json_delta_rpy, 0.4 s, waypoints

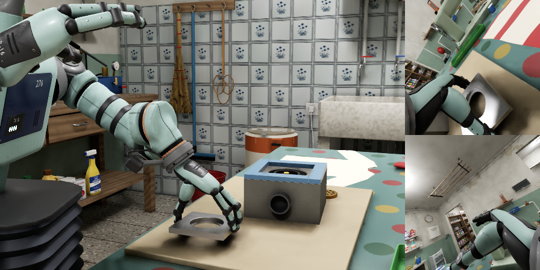R 423 -399 353, 47 88 -3, 81 -42 42, 81, tips 13 -10 103, 18 89 104, 3 90 105. L 505 -111 42, 3 10 -99, -96 29 0, 81, tips 13 14 101, 17 -94 101, 3 -94 103. Camera 581 -894 326, -10 98 -16, 100 10 -1

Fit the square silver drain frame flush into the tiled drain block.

{"right": {"position": {"x": -0.3, "y": 0.3, "z": 0.2}, "rotation": {"roll": -0.1, "pitch": 0.0, "yaw": 0.0}}, "left": {"position": {"x": 32.7, "y": 36.9, "z": 67.1}, "rotation": {"roll": 1.2, "pitch": -1.3, "yaw": 1.0}, "thumb": {"thumb_x": 0.1, "thumb_y": -16.2, "thumb_z": 3.4}, "index": {"index_x": -0.5, "index_y": 14.4, "index_z": 4.0}, "middle": {"middle_x": 0.1, "middle_y": 6.3, "middle_z": 1.2}}}
